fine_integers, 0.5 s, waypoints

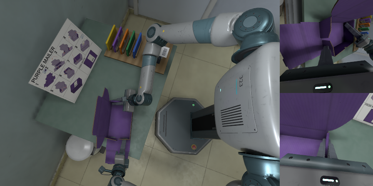R 605 -67 31, 72 -1 -69, -2 -100 0, 9. L 520 173 45, 0 -71 -71, 0 -71 71, 0. Base. Camera 423 118 1055, 2 -24 -97, -100 -7 -1
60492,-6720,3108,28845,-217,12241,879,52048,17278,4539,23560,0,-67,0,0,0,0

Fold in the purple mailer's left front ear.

60405,-6727,3016,28893,-62,12226,0,50610,12130,4913,23567,31,-9,40,3,1,0
